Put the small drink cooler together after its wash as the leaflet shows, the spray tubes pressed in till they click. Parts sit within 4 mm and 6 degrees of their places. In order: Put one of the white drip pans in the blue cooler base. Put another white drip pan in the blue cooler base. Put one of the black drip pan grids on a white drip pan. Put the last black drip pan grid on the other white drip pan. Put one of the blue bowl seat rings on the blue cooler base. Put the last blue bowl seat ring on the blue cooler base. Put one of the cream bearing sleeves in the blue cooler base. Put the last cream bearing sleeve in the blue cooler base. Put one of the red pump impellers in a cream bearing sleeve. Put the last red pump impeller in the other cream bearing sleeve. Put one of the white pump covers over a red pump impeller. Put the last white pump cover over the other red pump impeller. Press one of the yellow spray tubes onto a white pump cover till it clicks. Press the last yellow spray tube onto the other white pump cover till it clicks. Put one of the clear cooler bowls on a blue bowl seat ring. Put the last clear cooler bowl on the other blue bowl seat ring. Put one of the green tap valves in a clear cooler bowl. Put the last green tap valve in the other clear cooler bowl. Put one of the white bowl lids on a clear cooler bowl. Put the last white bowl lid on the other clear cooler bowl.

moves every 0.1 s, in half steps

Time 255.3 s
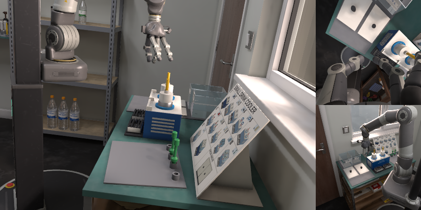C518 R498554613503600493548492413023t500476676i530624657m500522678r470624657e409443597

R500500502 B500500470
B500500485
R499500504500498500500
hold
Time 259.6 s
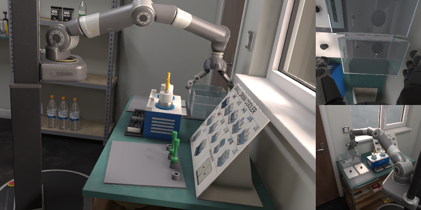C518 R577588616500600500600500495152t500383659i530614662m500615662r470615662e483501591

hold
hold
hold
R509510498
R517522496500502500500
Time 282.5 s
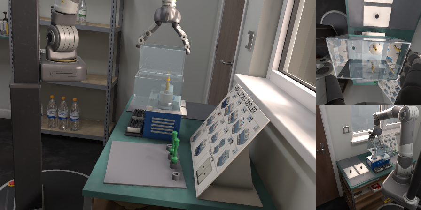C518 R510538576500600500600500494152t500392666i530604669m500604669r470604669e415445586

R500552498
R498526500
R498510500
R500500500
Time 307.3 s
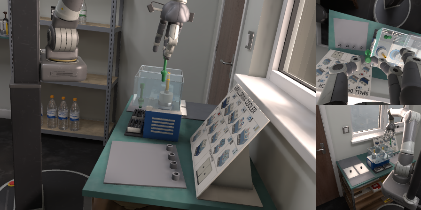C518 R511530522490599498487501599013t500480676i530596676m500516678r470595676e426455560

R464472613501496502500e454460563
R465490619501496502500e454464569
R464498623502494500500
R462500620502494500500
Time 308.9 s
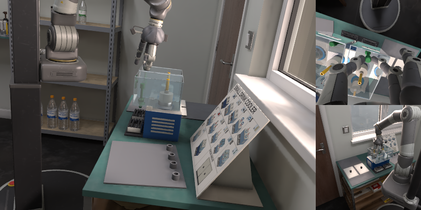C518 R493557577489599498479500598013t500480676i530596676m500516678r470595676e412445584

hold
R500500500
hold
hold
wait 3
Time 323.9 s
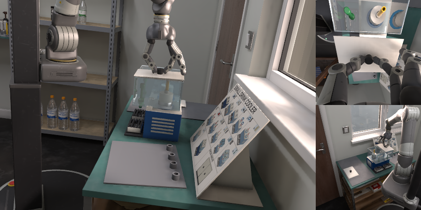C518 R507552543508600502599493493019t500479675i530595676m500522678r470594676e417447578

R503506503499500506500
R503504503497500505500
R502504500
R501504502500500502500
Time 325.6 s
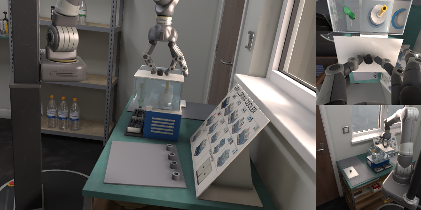C518 R508553543504600500600496493033t500472675i530606671m500528678r470605671e420448577

Rt500493501i500516489r500516489
R501498504t500493501i500511492m500502500r500513490
R505488530t500494501i500506495r500509493
R512478561t500497500m500502500r500505496
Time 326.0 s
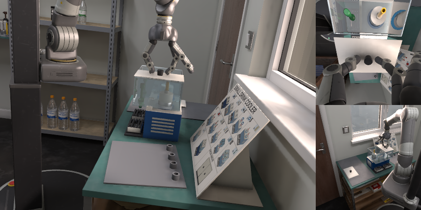C518 R508552546504600501600496493042t500465676i530623659m500530678r470622659e419447578

R516476593t500502500i500502498r500503498
R518482610i500503497
R520492618t500503500
R522498619i500504496
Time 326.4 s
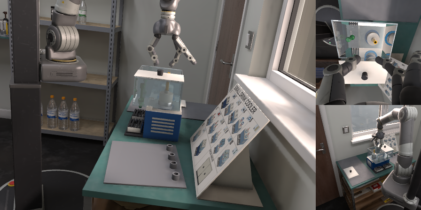C518 R512548565504600500600496493041t500466676i530622660m500531678r470624658e418446585

R523504617500498500500r500501499
R521512616
R520536610
R519560599r500502498
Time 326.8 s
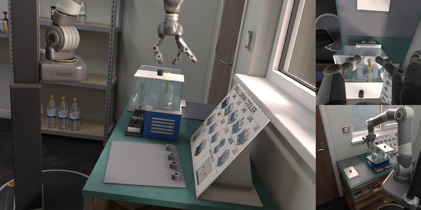C518 R517552594504600499600496494040t500467676i530622660m500531678r470623659e423447589

R517574591e550518496
R515580588
R515582588
R515582588
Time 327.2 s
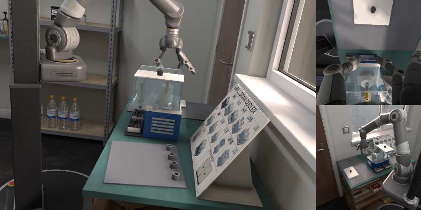C518 R521569614503600499600497494040t500467676i530622660m500531678r470623659e436452589

R515582588r500503497
R516582586500498498500
R516582586
R516580586
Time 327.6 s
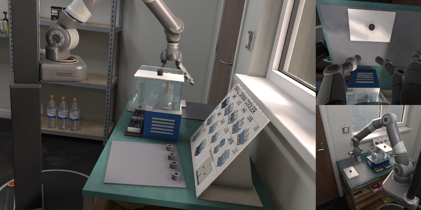C518 R524587634503600499600497495040t500467676i530622660m500531678r470622659e452461596

R516580584
R515576580
R512558561
R509536539
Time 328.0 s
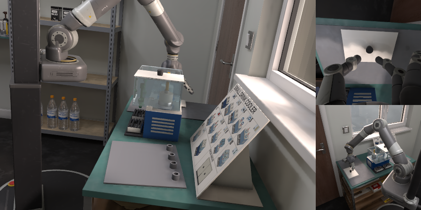C518 R527603652503600499600497495040t500467676i530622660m500531678r470622659e463472606

R506518518
R504508507502498499500
hold
hold
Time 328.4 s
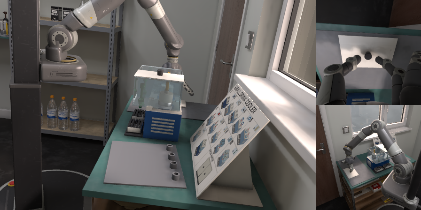C518 R528606654504600500600496496040t500467676i530622660m500531678r470622659e465474608

hold
hold
hold
R500514498500502500500e509508496
R500528498e515516498
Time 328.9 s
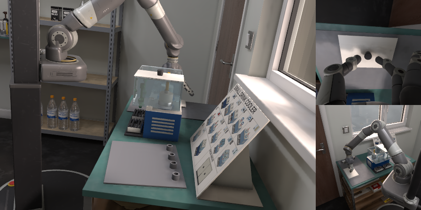C518 R528607654504600500600496495040t500467676i530622660m500531678r470622659e466474607

R502534499
R502528500
R500516500
hold
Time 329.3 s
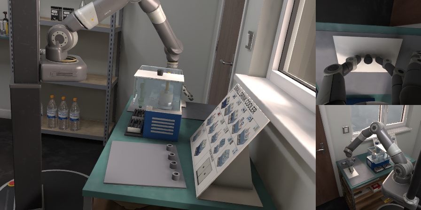C518 R528613654504600500600496495040t500467676i530622660m500531678r470622659e469477608

hold
Rt500505500i500503497m500495500r500502498
hold
Rt500505500m500495500
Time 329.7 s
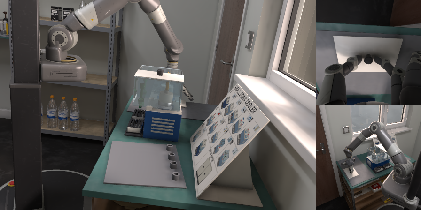C518 R528613654504600500600496495034t500470676i530621660m500527678r470622660e469478608

R500502498t500505500m500495500r500503497
Rt500505500m500495500
Rt500505500m500495500
Rt500505500m500499500
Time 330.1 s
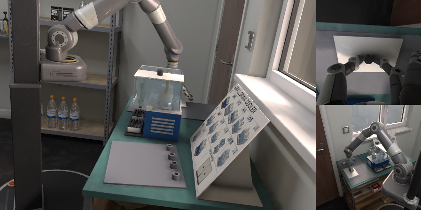C518 R528613654504600500600496495024t500475676i530621660m500522679r470621660e469477608

Rt500505500
Rt500505500
R500502500t500502499m500495498
Rt500505498i500501499m500487496r500501499
Rt500509496i500497503m500481493r500497503
Rt500510496i500493505m500481493r500493505
Rt500511496i500492506m500481493r500492506
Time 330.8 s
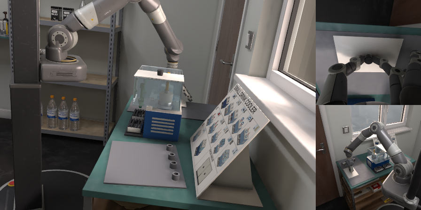C518 R528613654504600500600496495019t500478675i530615665m500521678r470615665e469478608

Ri500492506r500492506
Ri500492505r500492505
hold
R500496500
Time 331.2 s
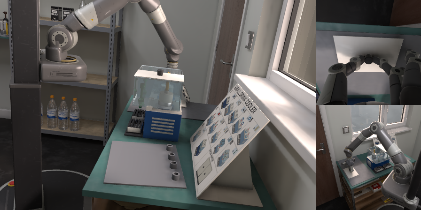C518 R528613654504600500600496495019t500478675i530606671m500521678r470606671e469477608

R499472496i500494503r500494503
R495442486i500493504r500493504
R488418464
R482408446i500495502r500495502
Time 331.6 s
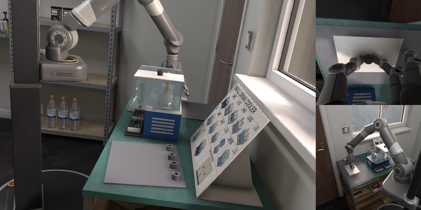C518 R527599648505600500600495495019t500478675i530599675m500521678r470599675e462470604

R479406433500500500500
R476406428500500500500i500497501r500497501
R477408426500500500500
R477408426500500500500
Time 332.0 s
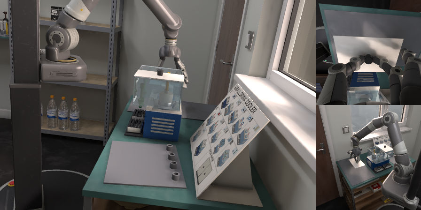C518 R522579633506600501600494495019t500478675i530596676m500521678r470596676e446457596

R476410428e423458471
R477408426500500500500
R477408424
R477410426
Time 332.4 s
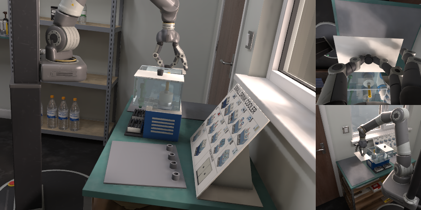C518 R516558616507600501600493495019t500478675i530596676m500521678r470596676e428448592

R475420424500500500500
R475432416
R471458402502502500500
R467482393
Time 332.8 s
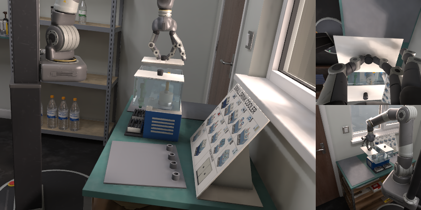C518 R510546596508600502600492494019t500478675i530596676m500521678r470596676e413444593

R466496389500500500500
R468500397
R474504422500500500500
R484504449
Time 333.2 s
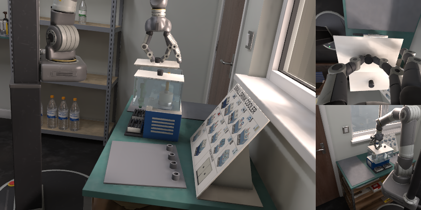C518 R504547576509600503599492494019t500478675i530596676m500521678r470596676e407443593

R493502471
R499500489
R499500496
hold
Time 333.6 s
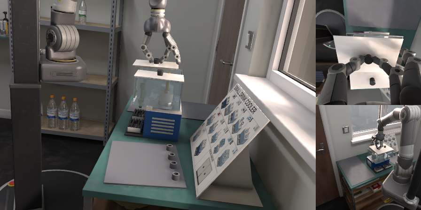C518 R503547574508600503600492494019t500478675i530596676m500521678r470596676e407443593

hold
hold
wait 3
R511502505
R521504507500502500500
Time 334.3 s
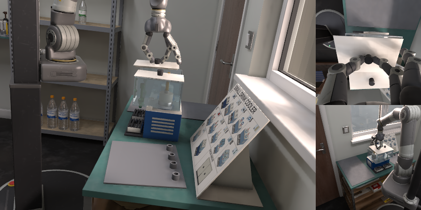C518 R505547574508600502600492494019t500478675i530596676m500521678r470596676e408443592

R527504509
R528504511
R519506507
R510508502
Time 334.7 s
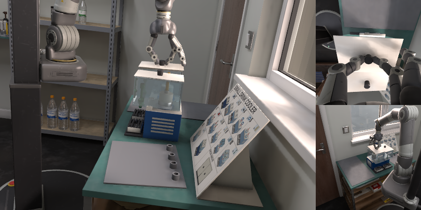C518 R509548576508600502599492494019t500478675i530596676m500521678r470596676e413444590

R504508501
R502508500500500498500
R500504498
R498502493
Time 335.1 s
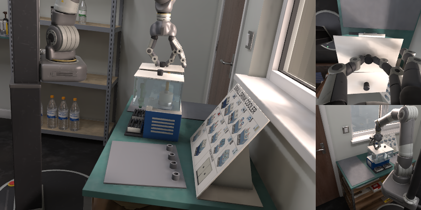C518 R510550576509600503599492494019t500478675i530596676m500521678r470596676e414444589

hold
R498502500
R496502501
R494500501
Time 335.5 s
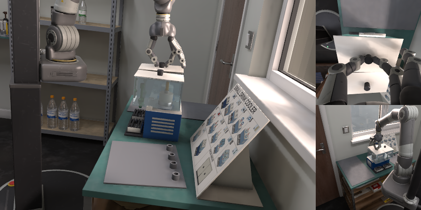C518 R509551575509600503599491494019t500478675i530596676m500521678r470596676e413444589

hold
R500502500
R502506500499500504500
R501508502499500506500
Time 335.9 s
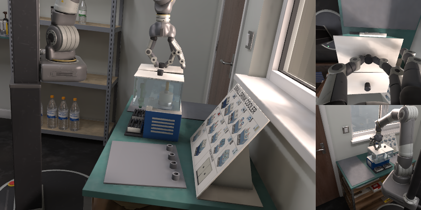C518 R509552575507600502600493494019t500478675i530596676m500521678r470596676e414444589

R501506502499500506500
R501504502499500504500
R504504501497500503500
hold
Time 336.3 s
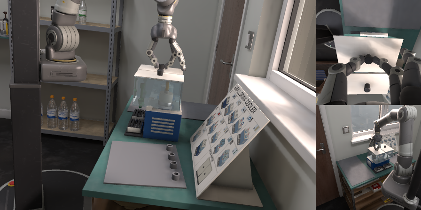C518 R510553576504600500600496494019t500478675i530596676m500521678r470596676e417445588

R502502500
hold
hold
Rt500505498m500491497
R498500500t500501500m500499500
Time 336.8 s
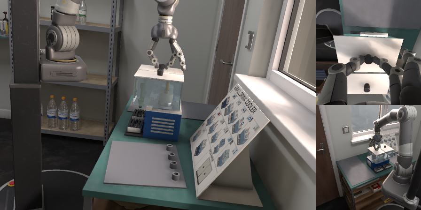C518 R510553576504600500600496494020t500478675i530596676m500521678r470596676e417445588

Rt500498500m500501500
R500500500t500497500m500502500
Rt500496500m500503500
Rt500493500i500508496m500506500r500508496
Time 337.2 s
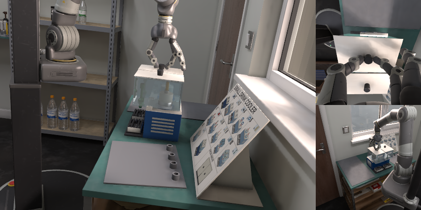C518 R510553576504600500600496494026t500475675i530596676m500524678r470596676e417445588

Rt500493500i500517491m500505500r500517491
Rt500493501i500517490r500517490
R500496500t500492501i500516489m500503500r500516489
R498474501t500487500i500513490m500507500r500513490
